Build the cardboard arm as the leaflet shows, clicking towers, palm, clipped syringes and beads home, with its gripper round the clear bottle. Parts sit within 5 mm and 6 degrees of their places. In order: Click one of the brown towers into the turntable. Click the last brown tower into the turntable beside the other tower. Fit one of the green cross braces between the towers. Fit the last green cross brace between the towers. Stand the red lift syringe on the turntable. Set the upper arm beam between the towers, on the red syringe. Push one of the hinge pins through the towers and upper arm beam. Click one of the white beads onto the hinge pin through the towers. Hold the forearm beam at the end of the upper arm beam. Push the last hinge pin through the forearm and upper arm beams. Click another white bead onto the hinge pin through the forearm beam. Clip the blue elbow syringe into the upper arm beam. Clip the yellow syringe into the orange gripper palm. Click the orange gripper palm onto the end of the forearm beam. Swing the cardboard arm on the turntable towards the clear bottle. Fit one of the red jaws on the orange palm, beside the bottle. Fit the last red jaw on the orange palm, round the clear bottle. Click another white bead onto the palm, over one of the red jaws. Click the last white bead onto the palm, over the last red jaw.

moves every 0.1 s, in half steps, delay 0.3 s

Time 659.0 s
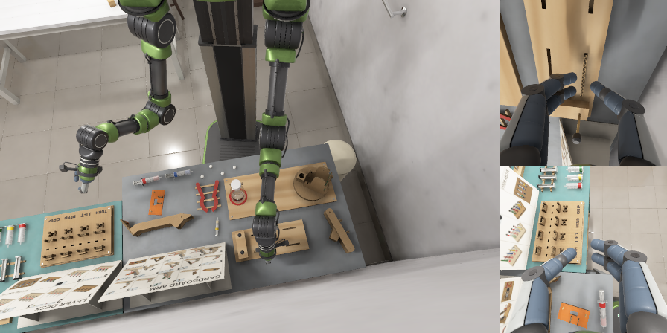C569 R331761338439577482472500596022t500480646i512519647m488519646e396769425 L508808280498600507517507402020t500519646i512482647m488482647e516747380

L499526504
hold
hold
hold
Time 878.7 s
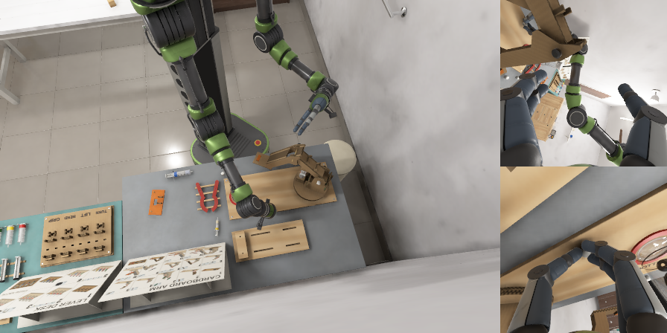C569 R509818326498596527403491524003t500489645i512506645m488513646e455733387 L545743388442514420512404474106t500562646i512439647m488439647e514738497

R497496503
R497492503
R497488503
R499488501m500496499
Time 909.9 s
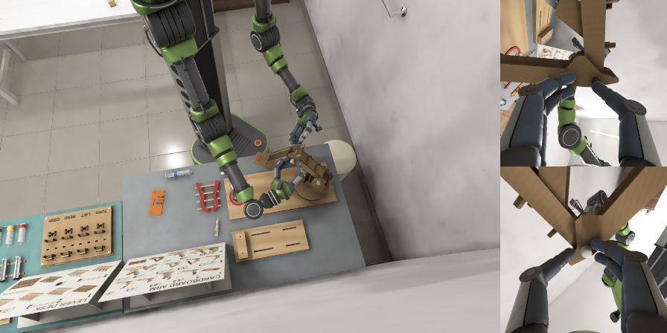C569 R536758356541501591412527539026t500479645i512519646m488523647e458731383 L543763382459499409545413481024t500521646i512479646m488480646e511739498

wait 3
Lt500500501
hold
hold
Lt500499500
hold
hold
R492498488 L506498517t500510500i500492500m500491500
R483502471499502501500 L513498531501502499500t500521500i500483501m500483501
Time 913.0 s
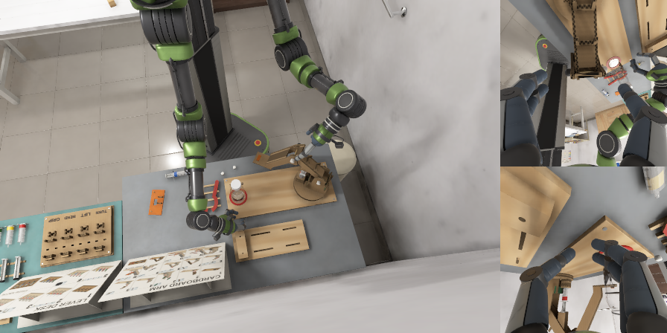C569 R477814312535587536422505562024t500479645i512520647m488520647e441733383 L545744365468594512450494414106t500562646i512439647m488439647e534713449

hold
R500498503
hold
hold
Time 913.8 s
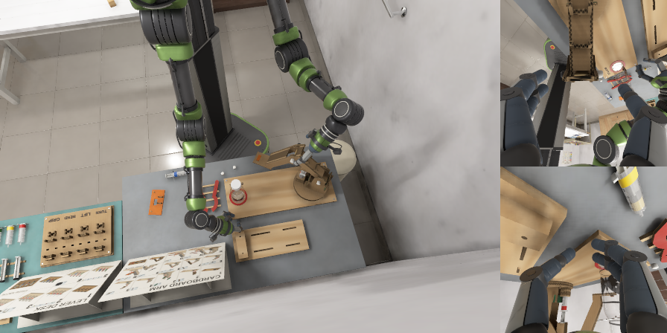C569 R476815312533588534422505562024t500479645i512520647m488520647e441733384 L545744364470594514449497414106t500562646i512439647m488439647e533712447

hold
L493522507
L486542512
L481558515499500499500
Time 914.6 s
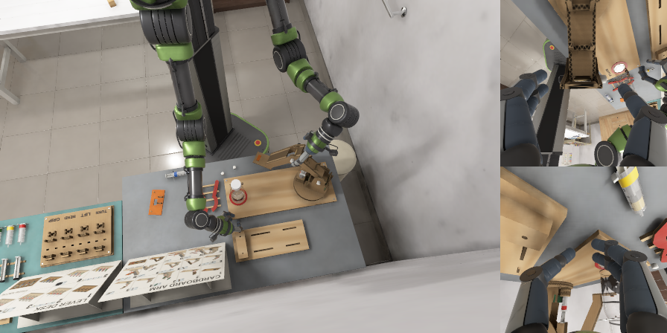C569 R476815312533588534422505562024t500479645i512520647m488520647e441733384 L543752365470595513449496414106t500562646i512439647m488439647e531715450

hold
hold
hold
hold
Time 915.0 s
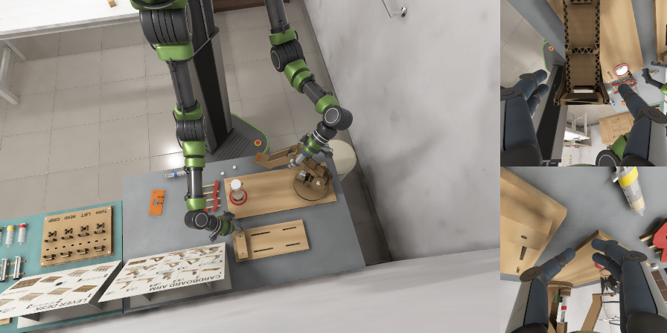C569 R476815312533588534422505562024t500479645i512520647m488520647e441733384 L541758366470595513449496414106t500562646i512439647m488439647e530717452

Lt500493500m500505500
Lt500491501m500509501
Lt500491501
Lt500492500m500509501
Lm500508501
Lt500495499m500506500
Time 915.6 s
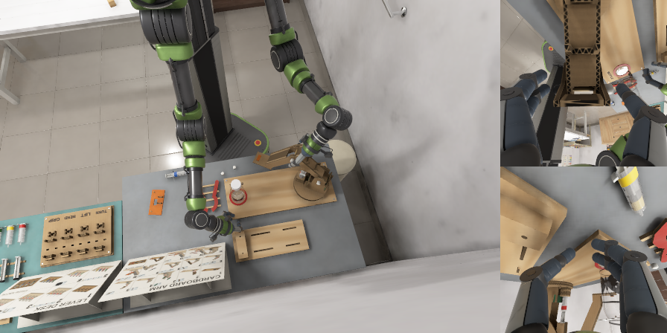C569 R476815312533588534422505562024t500479645i512520647m488520647e441733384 L541758366470595513449496414096t500555646i512439647m488445647e530717452

Lt500494499m500508500
Lt500493499
Lt500491500
Lt500489500
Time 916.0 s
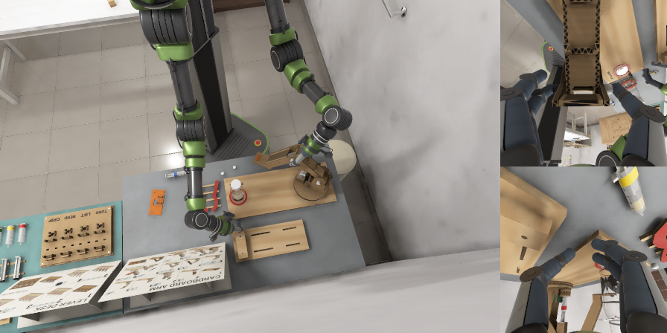C569 R476815312533588534422505562024t500479645i512520647m488520647e441733384 L541758366470595513449496414089t500551646i512439647m488449648e530717452

hold
Lt500490500
Lm500510501
hold
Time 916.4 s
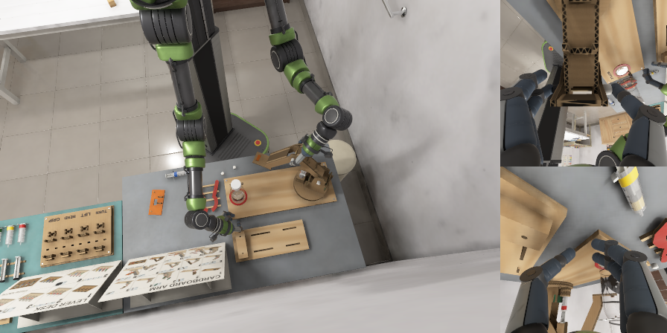C569 R476815312533588534422505562024t500479645i512520647m488520647e441733384 L541758366470595513449496414087t500547645i512439647m488447647e530717452

R489488498497500503500t500493500i500507500m500507500 Lt500496501m500506501
R468468487492500506500 Lt500501500m500501500
R458454472486500509500 L499498504t500502500i500498500m500499500
R457454455482502511500 Lt500503500i500497500m500498500
R470466456483504509500 L501490501t500504500i500495500m500496500
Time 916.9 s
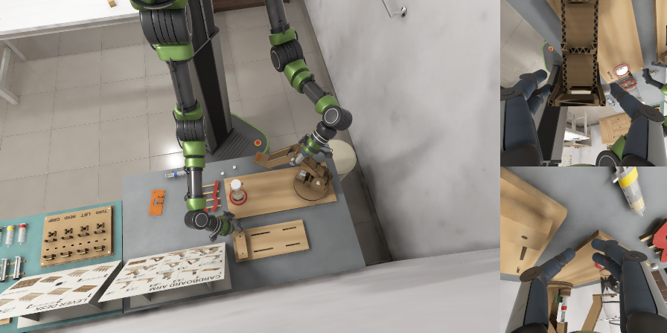C569 R475814311532589533422505562030t500476645i512523647m488523647e440733385 L541758366470595513449496414087t500547646i512439647m488446647e530717452

R483480468 L507474498t500511500i500494500m500493500
R494492489494502503500 L514454496t500511500i500497500m500496500
R499496499 L522438496500498500500i500501500
L543444501499492499500i500504500m500501499
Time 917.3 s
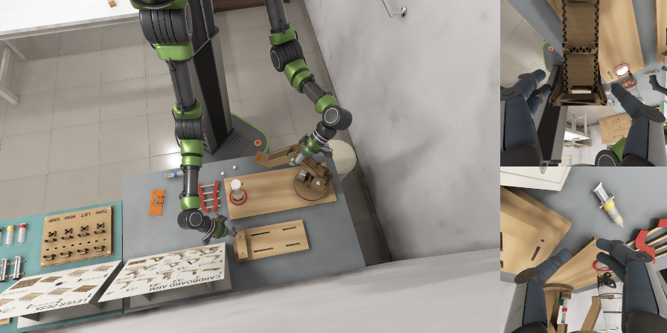C569 R469808305528593525422506563038t500472645i512527647m488527647e439734385 L541757366470595513449496414093t500550646i512436647m488444647e530717452

L571466514497480500500i500506500
L599498531496470502500i500505500
L613520546496464502500
L615536558497462503500m500499500
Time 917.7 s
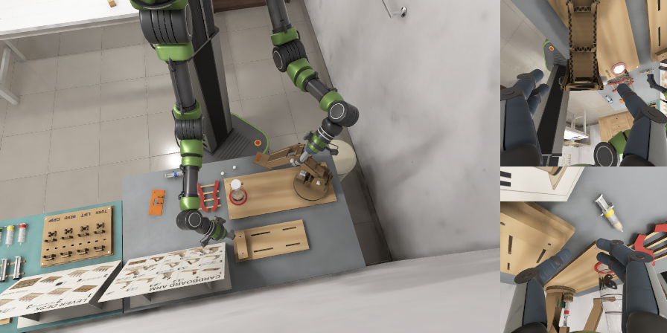C569 R468807303527594523423507563038t500472645i512527647m488527647e439734385 L546748365470595512452496412105t500561646i512436647m488440647e534714450

L611544568499462501500
L607546576499462501500
R499498501 L604546581500462503500
L602544584499460501500
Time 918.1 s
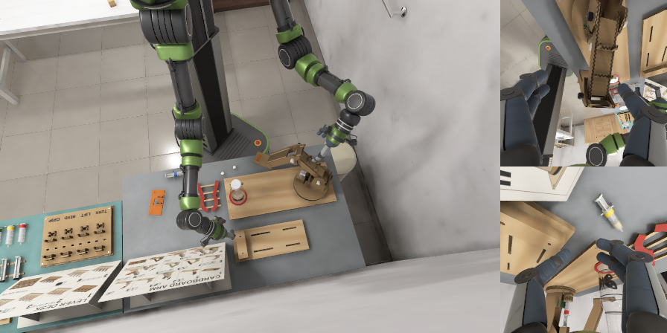C569 R468807303527594523423507563038t500472645i512527647m488527647e439734385 L565752372467594504471494405103t500561646i512440647m488440647e540717458

L601542589499460501500
L598540592499460501500
L598538594497460500500
L579530580499468499500
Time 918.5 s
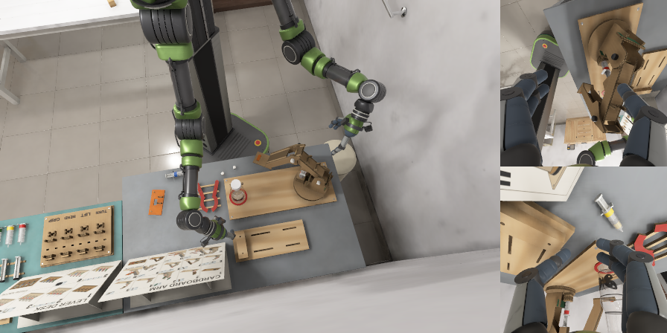C569 R468807303527594523423507563038t500472645i512527647m488527647e439734385 L583760386466594495494493400104t500561646i512440647m488440647e543722469

L546518550499480499500
hold
L505502507
hold
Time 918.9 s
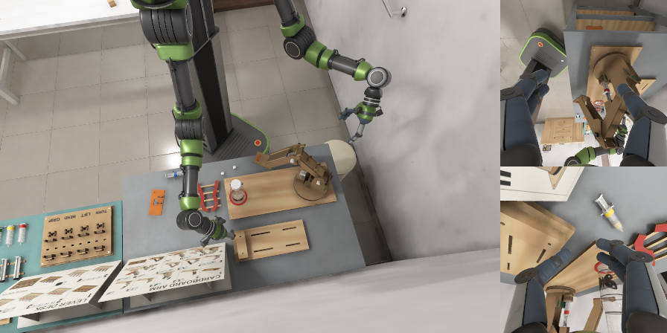C569 R468807303527594523423507563038t500472645i512527647m488527647e439733385 L598766400467594487515492402104t500561646i512440647m488440647e545724477

hold
hold
hold
B500501497
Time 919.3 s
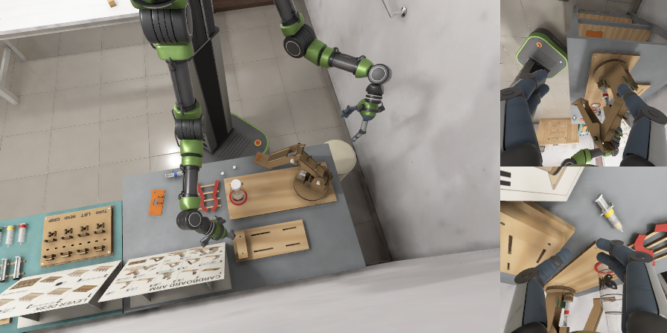C569 R468807303527594523423507563038t500472645i512527647m488527647e439733385 L599767401468594486517491402104t500561646i512440647m488440647e545725477

B501506489
B503512479
B506519468
B507525457
B509530447
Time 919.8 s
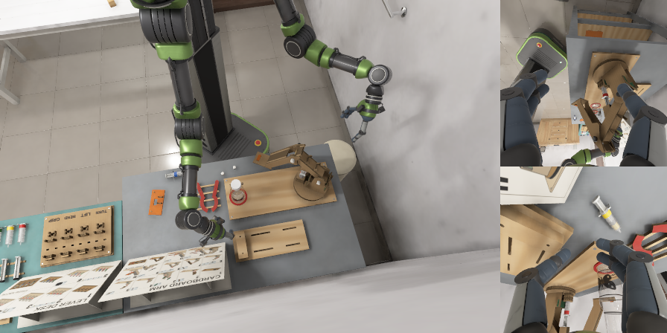C569 R465807304527594522424507565038t500472645i512527647m488527647e438734388 L599766398468594487515492401104t500561646i512440647m488440647e547725476

B510534440
B512537434
B513539428
L499498501 B514541424
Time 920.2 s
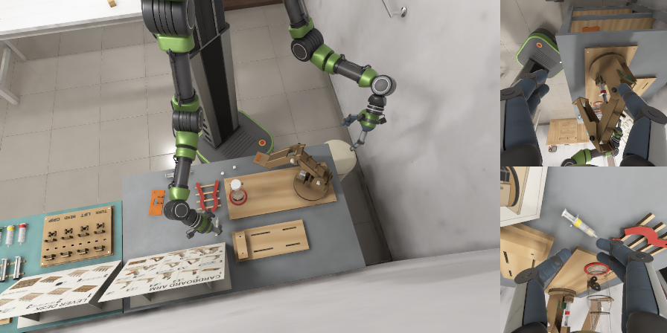C569 R451807311530594518434507575038t500472645i512527647m488527647e436734399 L597766386466594492501491400104t500561646i512440647m488440647e557724469

B514543423
B513543424
B513541426
B513539429
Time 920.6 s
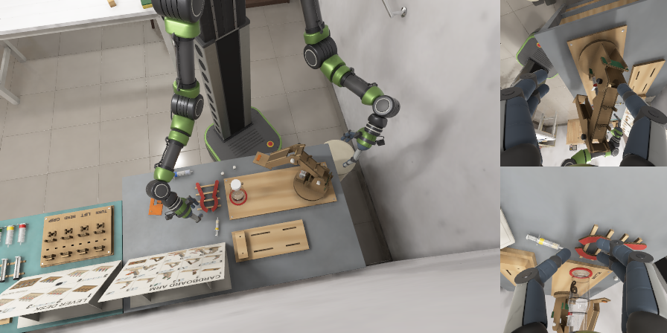C569 R430807326533594511453507588038t500472645i512527647m488527647e435733416 L589766367465594500479492403104t500561646i512440647m488440647e569724457

B512537434
B510533441
B508528450
B507522459
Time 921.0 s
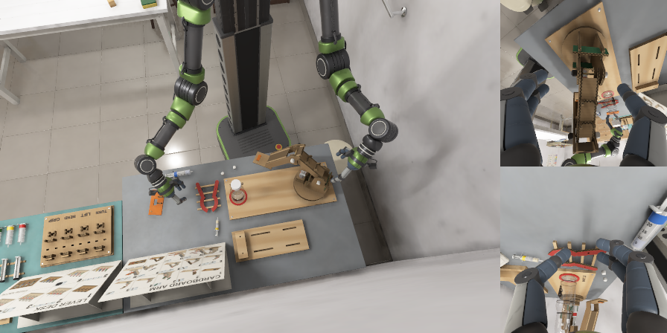C569 R414807346535594503473507596038t500472645i512527647m488527647e438733432 L578766351466594507458491410104t500561646i512440647m488440647e578724443

B505517469
B503511480
hold
hold
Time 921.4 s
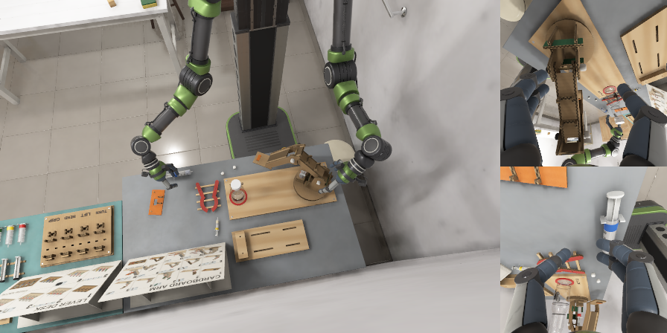C569 R406807361535594498488507599038t500472645i512527647m488527647e442734441 L569766341467594512445491417104t500561646i512440647m488440647e582725433

hold
hold
hold
hold
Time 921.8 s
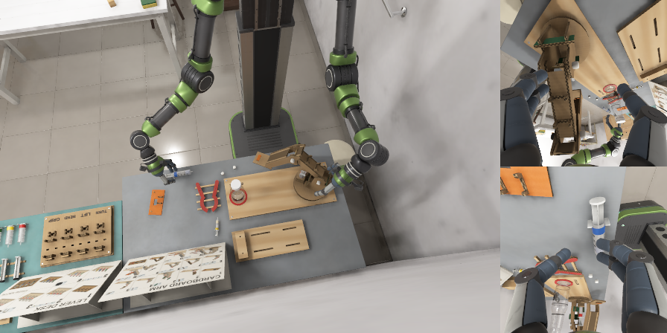C569 R405807363535594497490507599038t500472645i512527647m488527647e442734442 L567766340467594513443492418104t500561646i512440647m488440647e582725432

R513508533507500501500
R520518559514500502500
R518518557
hold
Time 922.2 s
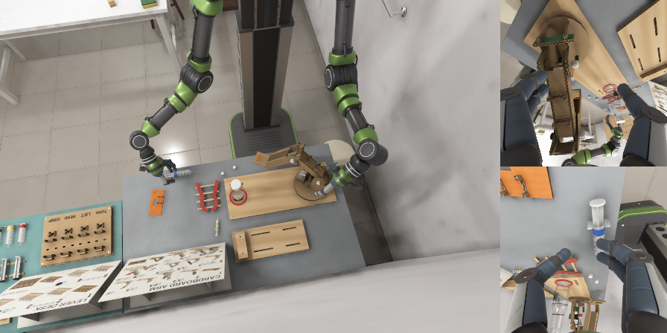C569 R405807363535594497490507599038t500472645i512527647m488527647e442734442 L567766340467594513443492418104t500561646i512440647m488440647e582725432

R505500513
hold
hold
hold
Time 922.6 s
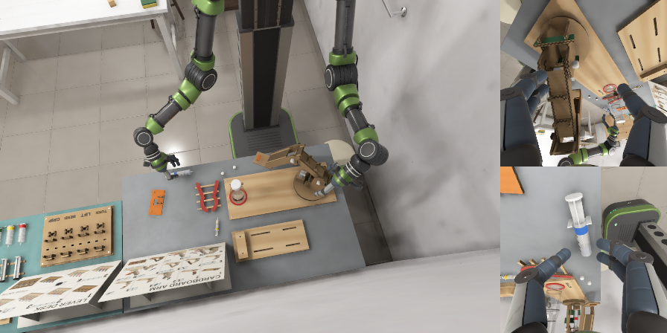C569 R407810371534594503490501599038t500472645i512527647m488527647e446735446 L567766340467594513443491418104t500561646i512440647m488440647e582725432

hold
hold
R508528500500492500500
R517556496501484501500
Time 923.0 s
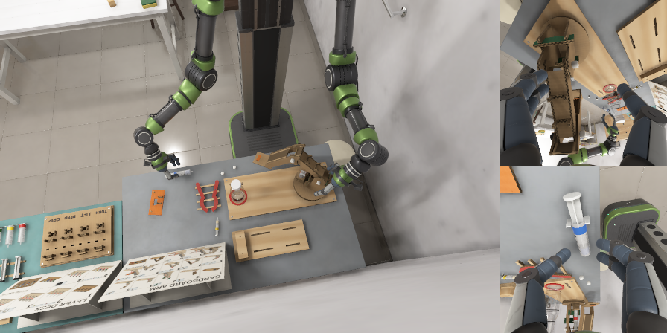C569 R407810371534594503490500599038t500472645i512527647m488527647e446735446 L567766340467594513443492418104t500561646i512440647m488440647e582725432

R520564496501484501500
R517548499499490501500
R511528502
hold
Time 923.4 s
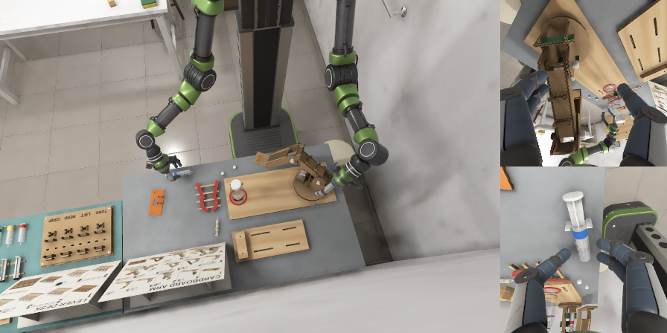C569 R409817370534594506483499599038t500472645i512527647m488527647e444734443 L567766340467594513443492418104t500561646i512440647m488440647e582725432

hold
hold
Ri500501500
hold
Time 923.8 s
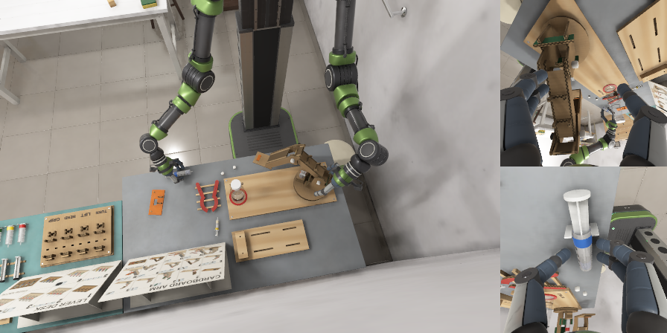C569 R410820371533594506482500598038t500472645i512526647m488527647e443734442 L567766340467594513443491418104t500561646i512440647m488440647e582725432

hold
hold
Rt500504500i500497501m500495500
Rt500505500i500496501
Rm500494500
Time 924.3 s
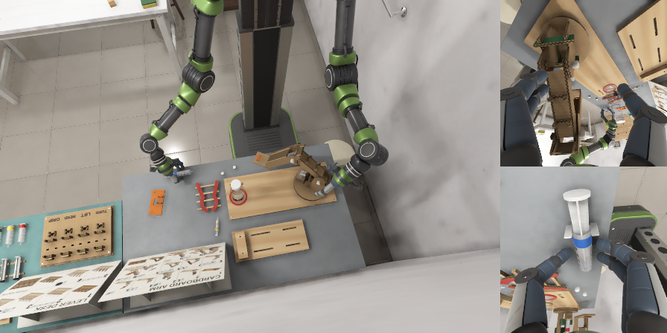C569 R410821370533594506482500598038t500472645i512527646m488527647e443734442 L567766340467594513443491418104t500561646i512440647m488440647e582725432

Rt500505500i500495500m500494500
Rt500505500i500494500m500494500
Rt500505500m500494500
Rt500505500i500494500m500494500
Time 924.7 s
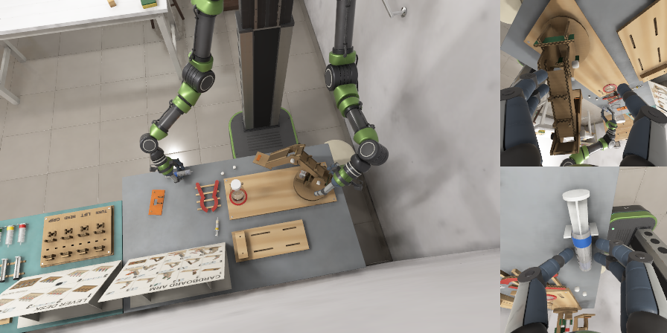C569 R410820371533594506482500598029t500477645i512526647m488521647e443734442 L567766340467594513443491418104t500561646i512440647m488440647e582725432

Rt500499500i500494500m500499500
Rt500499500i500494500
Ri500494500
Ri500494499
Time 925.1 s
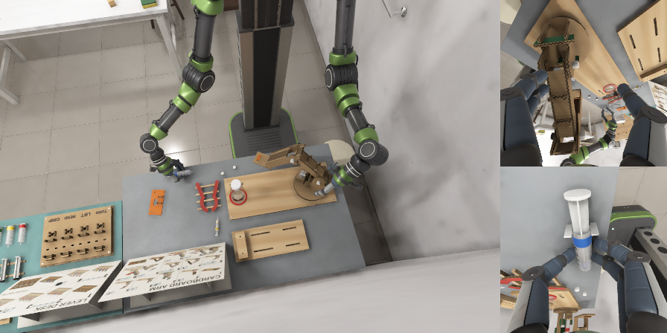C569 R410820371533594506482500598022t500481646i512522647m488517648e443734442 L567766340467594513443491418104t500561646i512440647m488440647e582725432

Ri500493499
Ri500493499
Rt500501499i500499499m500498499
Rt500513495i500491497m500489496
Rt500524489i500483493m500481492
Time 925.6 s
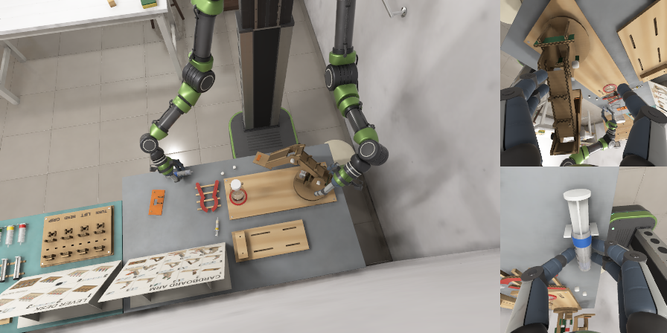C569 R410820371533594506482500598021t500480646i512518647m488517647e443734442 L567766340467594513443491418104t500561646i512440647m488440647e582725432

Rt500530484i500476490m500475489
Rt500528485
Rt500527486m500475488
Ri500476489
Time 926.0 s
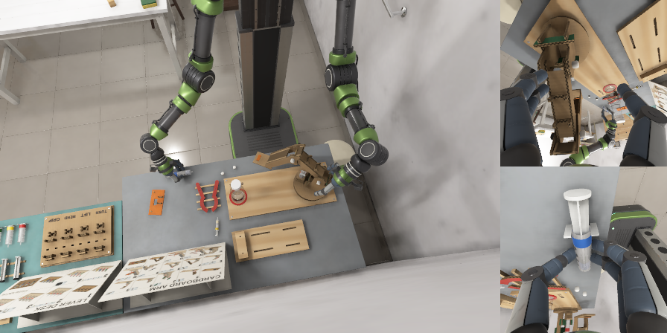C569 R410821371533594506482500598017t500483644i512518646m488516646e443734442 L567766340467594513443491418104t500561646i512440647m488440647e582725432

hold
hold
R501474501 L534514520504492501500t500492500i500507500m500508500
R504452496499496501500 L565530535509484502500t500489500i500511500m500512500
R510444477495478512500t500524488i500478491m500477490 L583548551513478504500t500489500i500510500m500512500
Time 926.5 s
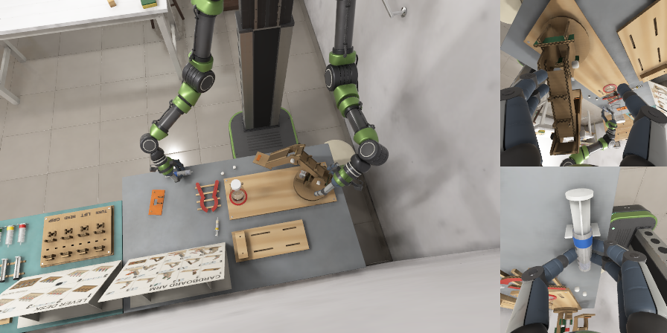C569 R410821371533594506482500598016t500484644i512517646m488516646e443734442 L567766340467594513443491418104t500561646i512440647m488440647e582725432

R521454459492460520500t500519492i500482493m500481492 L581554560513476504500t500489500i500511500m500512500
R527466443490446526500t500518493m500482493 L559560559513480504500t500489500i500511500m500512500
R528476436489440530500 L537560555511484502500t500489500i500511500m500512500
R529482435487436529500t500519492i500483494 L516544536509490502500t500489500i500511500m500512500
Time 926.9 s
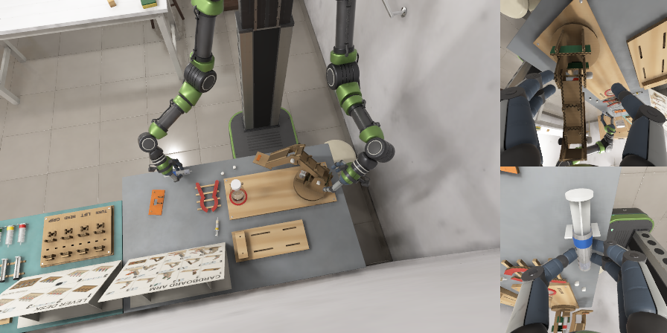C569 R412813367527596507472501596016t500483644i512517646m488516646e446735443 L578773347464592515452496412079t500548646i512451647m488453647e585727438

R531482433486436530500t500521491i500482493m500481492 Lt500488500i500512500m500512500
R532482435486436530500t500524489i500480492m500479491 L502506507t500488500i500512500m500512500
R535482437486436530500t500526486i500478490m500477489 Lt500493500i500512500m500505500
R537480439486436528500t500527486i500477490m500476489 Lt500494500i500506500m500505500
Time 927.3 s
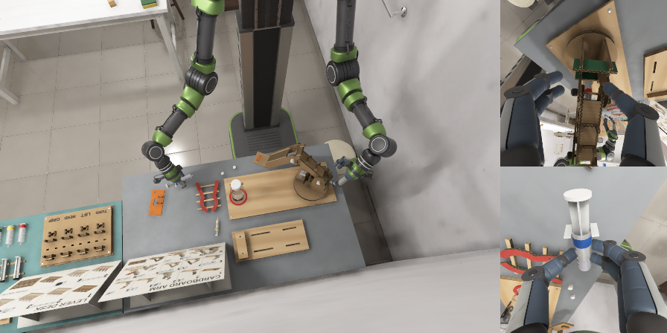C569 R415810357510599507443500582017t500483644i512517646m488515646e446734439 L583781354462591517459500409055t500536646i512463647m488466647e586730443

R540480439486436528500 Lt500498500i500501500m500501500
R540480439486436528500 Lt500495499i500503499m500504499
R542478439486436528500 Lt500498500m500503500
R544478440487434526500 Lt500496499i500504499m500503500
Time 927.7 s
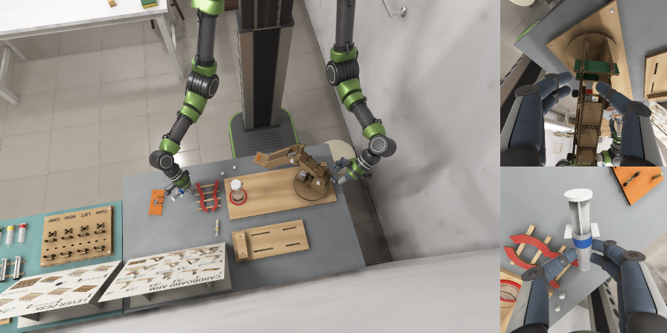C569 R422807345489599498415492551016t500483644i512517646m488515646e449732432 L583781354461591517459500409034t500526646i512474647m488474647e586730443

R547478443487434526500 Lt500501500i500501500m500501500
R548478444487434526500 Lt500501500
R553476445487434526500t500525488i500478490m500477489
R556476448488434525500t500522490i500480492m500479491
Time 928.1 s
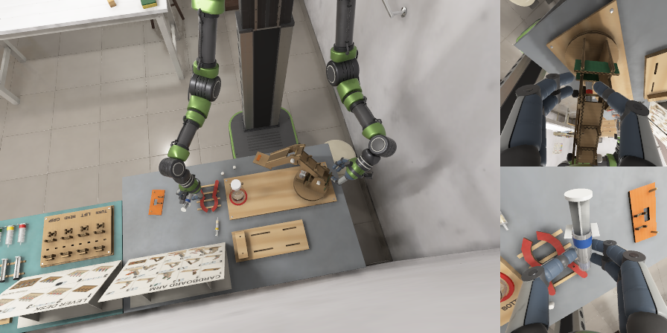C569 R428804335478596485404481521016t500483644i512517646m488515646e451731428 L583781354462591517459500409029t500523645i512477646m488477646e586730443

R558476448488434525500
R560474449488434525500t500525487i500477490m500476489
R563474452490434523500t500523489i500480491m500479490
R566474454491434524500t500520492i500482493m500481492
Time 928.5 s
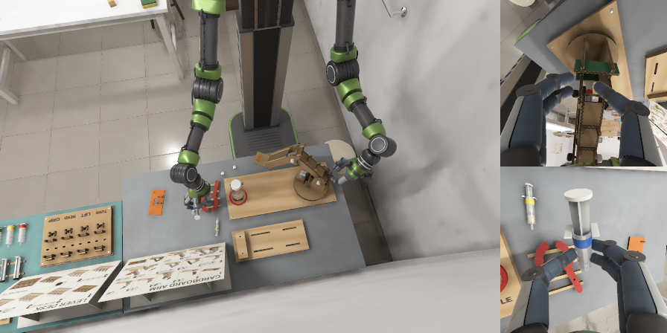C569 R438800324472590466408465481016t500483644i512517646m488515646e456729423 L583781354462591517459500409030t500524645i512477646m488477646e586730443

R569474457493432523500t500523490i500480492m500479491
R572472460493432523500t500522490
R575472462493432523500t500523489i500480491
R578472465494432522500t500526487i500478490m500477489
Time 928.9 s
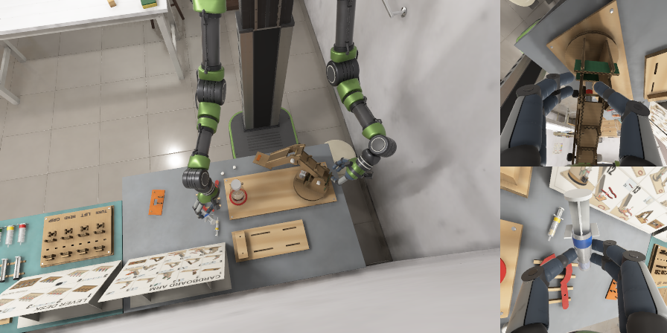C569 R449796315477584450428451451016t500483644i512517646m488515646e459727419 L583781354461591517459500409030t500524645i512477646m488477646e586730443

R579472469494432522500t500523489i500480491m500479490
R584472473495432520500t500522490i500481492m500480491
R584470476495432520500t500519492i500483493m500482493
R585468480497432521500t500520491i500482493m500481492
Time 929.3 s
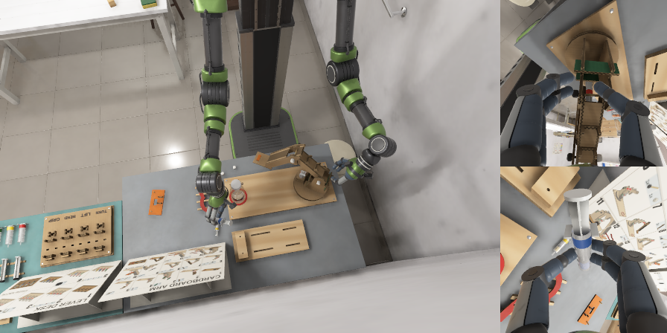C569 R462791308488579440460441430016t500483644i512517646m488515646e464725416 L583781354461591517459500409030t500524645i512477646m488477646e586730443

R587470484497432521500t500519492i500483493m500482493
R590470490497432521500
R590470493500430521500
R592470497500430521500
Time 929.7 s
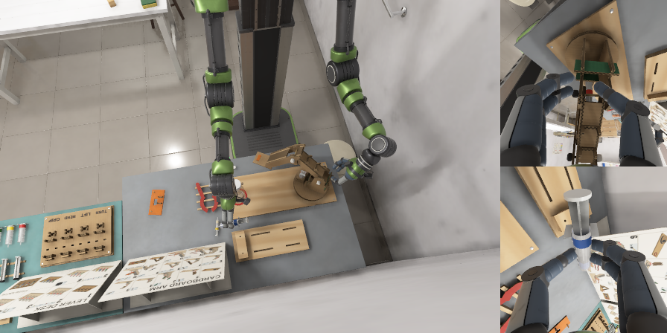C569 R477786304504577436498436423017t500483644i512517646m488515646e469723412 L583781354461591517459500409030t500524645i512477646m488477646e586730443

R594468501502432521500
R594468507502432521500
R593468511502432521500
R591466515502432521500
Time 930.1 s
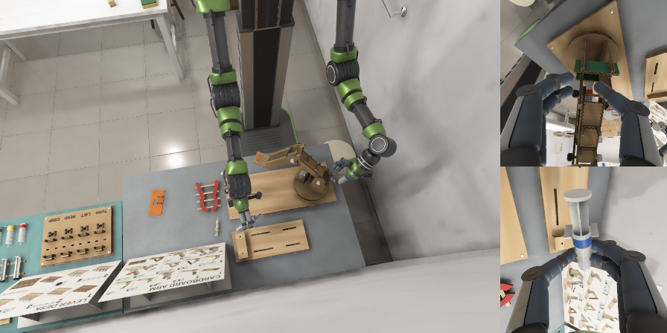C569 R493782303520578441537438430017t500483644i512517646m488515646e474721409 L583781354461591517459500409030t500524645i512477646m488477646e586730443

R592466521504432522500
R590466525505432524500
R591466531505432524500
R589466535505432524500
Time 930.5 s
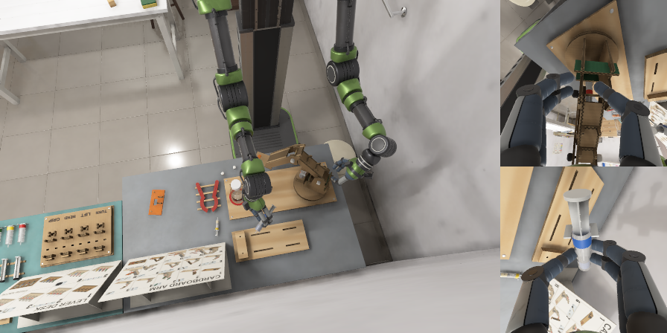C569 R510776305531583453569446451017t500483644i512517646m488515646e481718407 L583781354461591517459500409030t500524645i512477646m488477646e586730443

R590466538507434525500
R586466543508434524500
R583466548510434525500
R579466553510434525500
